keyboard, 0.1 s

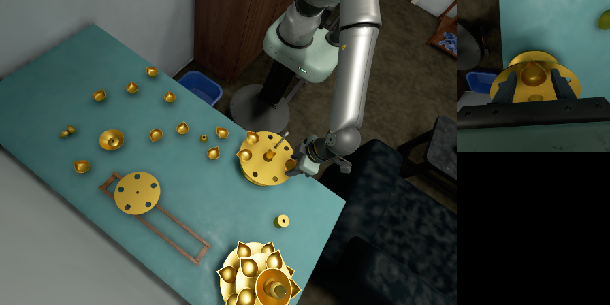R 311 693 263, -17 98 5, -39 -2 -92, 55. Camera 808, 13 91 39, 99 -15 0

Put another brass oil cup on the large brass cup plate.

> a1 r10 s2 e1
